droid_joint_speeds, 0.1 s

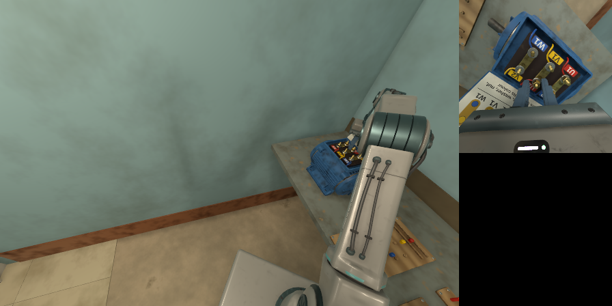R joints 1 50 -18 60 14 72 173, 704 -109 209, 0 0 -100, 17 99 0, 22. Torso joints 545. Base. Camera -2 180 748, 64 26 -73, 38 -92 0

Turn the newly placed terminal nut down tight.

[0.05, 0.00, 0.08, -0.01, -0.06, -0.01, -0.37, 0.80, 0.000, 0.000, 0.000, 0.00]
